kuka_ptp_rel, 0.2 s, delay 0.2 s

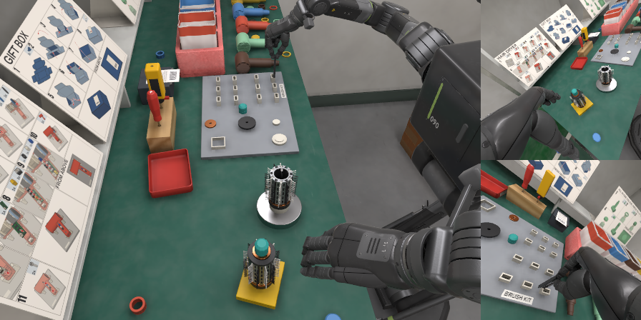R joints 137 109 -117 117 -113 74 -154, 361 -530 134, 8 -2 -100, 95 -29 9, 0, tips 15 38 124, 17 51 125, 7 43 68, -9 40 60, -21 40 55. L joints 95 57 -47 79 101 -101 -5, 465 336 334, -11 -14 -98, -80 60 0, 96, tips 15 12 123, 21 -106 124, 4 -106 125, -13 -107 122, -28 -104 102. Torso joints 321. Base. Camera 654 557 840, -10 -67 -74, -98 18 -3

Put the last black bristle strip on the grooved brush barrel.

R: PTP_REL {A1 -2.36, A2 -8.09, A3 1.08, A4 5.12, A5 -1.21, A6 4.20, A7 15.55}
R: SET_middle({middle_x 0.0, middle_y 0.0, middle_z -1.3})
R: SET_ring({ring_x -0.9, ring_y 1.0, ring_z -0.1})
L: PTP_REL {A1 0.31, A2 -0.12, A3 0.02, A4 -0.17, A5 -0.02, A6 -0.22, A7 0.06}
SET_torso({t1 -1.6})
